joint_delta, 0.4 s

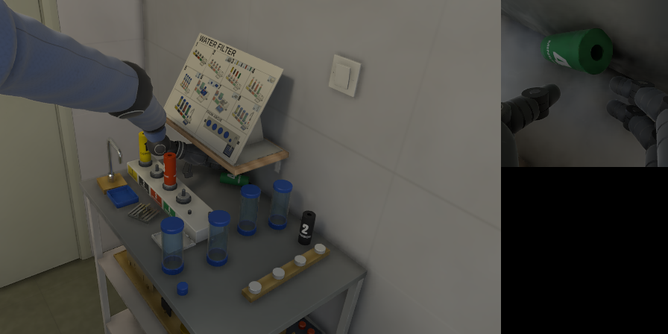R joints 66 -4 -120 25 -55 -56 62, 1072 -213 58, 59 -71 -37, 57 70 -44, 56, tips 0 -40 177, 15 38 178, -15 38 178. Torso joints 921. Base. Camera -124 -708 814, 81 28 -51, 37 -92 8

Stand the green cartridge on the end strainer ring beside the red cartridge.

R494499527486497487537501t500500500i500500500m500500500 B500500500
